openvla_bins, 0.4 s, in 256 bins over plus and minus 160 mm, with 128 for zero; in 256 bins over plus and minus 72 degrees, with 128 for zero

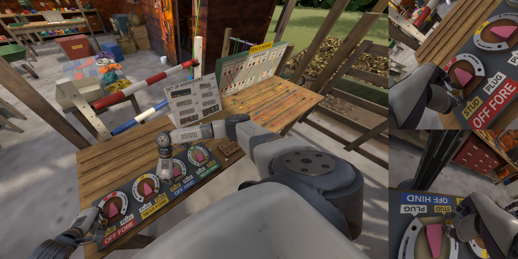R -119 249 663, -1 66 75, 1 75 -66, 11, tips 15 28 124, 15 65 125, 6 43 74, -10 40 66, -22 39 60. L -385 385 543, 1 67 74, 29 71 -64, 11, tips 15 -28 124, 15 -66 125, 7 -43 74, -10 -40 66, -21 -39 59. Base. Camera 1573, 0 -67 -75

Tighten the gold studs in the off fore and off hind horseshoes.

128 128 128 129 72 65 18 128 132 128 128 124 128 128 128 128 128 128 128 128 128 128 127 128 128 128 72 66 20 128 125 128 128 132 128 128 128 128 128 128 128 128 128 128 128 128 128
